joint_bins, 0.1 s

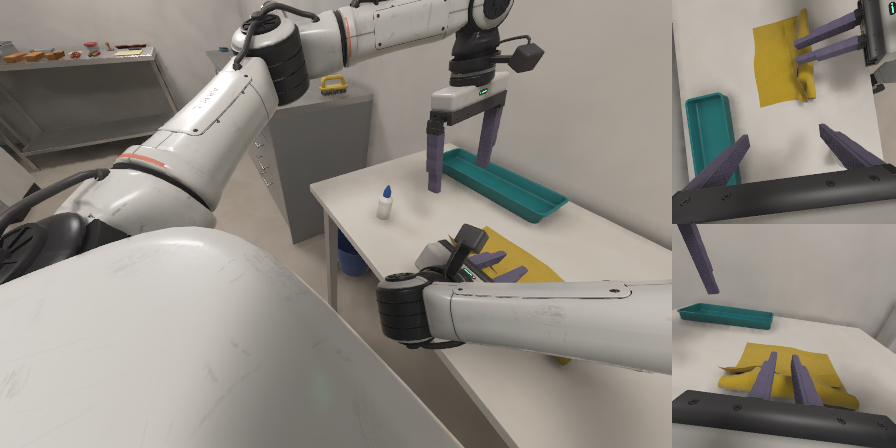R joints 109 -17 -120 104 -130 105 138, 498 34 64, 92 -24 -31, -25 -97 0, 26. L joints 110 33 -98 64 113 -88 -71, 590 195 136, 9 -23 -97, -97 22 -14, 128. Torso joints 275. Base. Camera 124 61 387, 48 53 -70, 75 -67 0

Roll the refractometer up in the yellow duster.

128 128 128 128 128 128 128 52 128 128 128 128 128 128 128 254 128 128 128 128
